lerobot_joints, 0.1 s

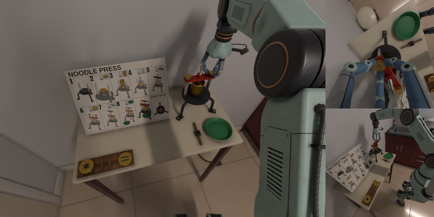R joints 0 33 60 0 79 -133, 592 -5 229, 0 0 -100, -68 73 0, 21, tips 0 -18 146, 17 8 146, -15 10 146. Torso joints 260. Base. Camera 49 210 653, 62 0 -78, 0 -100 0
{"j1.pos": 0.5, "j2.pos": 32.6, "j3.pos": 60.2, "j4.pos": 0.0, "j5.pos": 78.7, "j6.pos": -133.4, "grip.pos": 15, "thumb_x.pos": 0.0, "thumb_y.pos": -18.3, "thumb_z.pos": 146.1, "index_x.pos": 16.7, "index_y.pos": 8.5, "index_z.pos": 145.9, "middle_x.pos": -15.1, "middle_y.pos": 9.9, "middle_z.pos": 146.1, "t1.pos": 260.4, "forward.pos": 0.0, "left.pos": 0.0, "turn_left.pos": 0.0}

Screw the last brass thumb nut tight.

{"j1.pos": 0.5, "j2.pos": 32.5, "j3.pos": 60.1, "j4.pos": 0.0, "j5.pos": 78.8, "j6.pos": -125.4, "grip.pos": 4, "thumb_x.pos": 0.0, "thumb_y.pos": 2.3, "thumb_z.pos": 135.3, "index_x.pos": -8.2, "index_y.pos": -4.8, "index_z.pos": 129.2, "middle_x.pos": 8.8, "middle_y.pos": -5.8, "middle_z.pos": 128.6, "t1.pos": 260.5, "forward.pos": 0.0, "left.pos": 0.0, "turn_left.pos": 0.0}
